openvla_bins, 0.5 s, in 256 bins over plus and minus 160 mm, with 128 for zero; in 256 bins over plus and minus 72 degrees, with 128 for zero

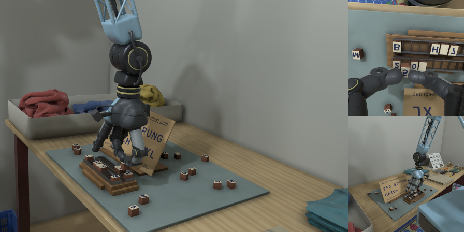R -128 121 977, -7 97 25, -61 -24 76, 7, tips 0 -18 158, 30 117 164, 0 13 160, -30 114 166. Base. Camera 443, 8 -97 -25

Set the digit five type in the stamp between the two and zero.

127 134 130 131 128 130 0 128 128 128 128 128 128 128 128 128 128 128 128 128 128 128
